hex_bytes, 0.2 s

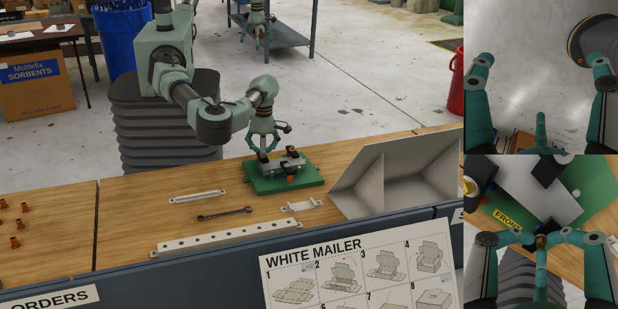R 84 717 1187, -1 100 -1, -89 -1 -46, 21, tips 0 -18 133, 16 9 133, -16 10 133. L 105 553 1959, 0 100 0, -1 0 -100, 142, tips 0 82 147, 71 -41 147, -71 -41 147. Base. Camera 788, -2 52 86, 100 3 0

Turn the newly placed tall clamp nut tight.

80080080080A80A310DA7800800800800800800800800800800800800800800800000800800800800800800800800800800800800
